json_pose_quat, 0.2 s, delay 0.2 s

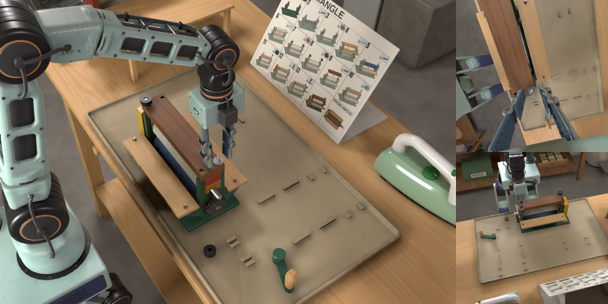R 412 -38 225, 0 0 -100, 100 -1 0, 37. Base. Camera -9 -695 1112, 37 55 -75, 83 -56 0
{"arm": {"position": [0.412, -0.038, 0.225], "rotation": [0.001, 0.709, 0.705, -0.002], "gripper": 0.037}, "base": [0.000, 0.000, 0.000]}

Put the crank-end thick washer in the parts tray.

{"arm": {"position": [0.412, -0.038, 0.216]}}
